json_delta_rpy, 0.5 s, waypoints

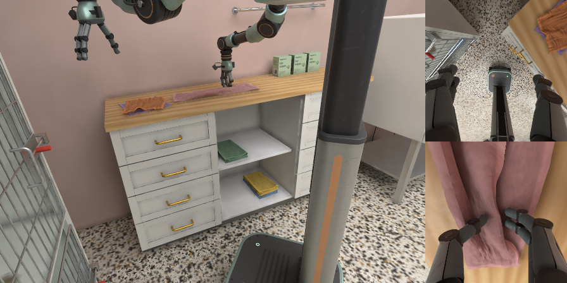R 454 -591 907, -1 0 -100, 71 -70 -1, 30, tips 0 -24 145, 12 24 146, -12 24 147. L 640 92 1182, 0 0 -100, 0 -100 0, 126, tips 0 75 145, 12 -74 147, -12 -74 147. Camera -54 730 1249, 39 -81 -44, -91 -40 -7

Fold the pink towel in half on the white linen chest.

{"right": {"position": {"x": 0.0, "y": -0.1, "z": 0.0}, "grip": 0.13, "thumb": {"thumb_x": 0.0, "thumb_y": 6.8, "thumb_z": 0.0}, "index": {"index_x": 0.0, "index_y": -8.4, "index_z": 0.0}, "middle": {"middle_x": 0.0, "middle_y": -8.5, "middle_z": 0.0}}, "left": {"position": {"x": -0.1, "y": -0.1, "z": 0.1}, "rotation": {"roll": -0.1, "pitch": 0.0, "yaw": 0.0}}}
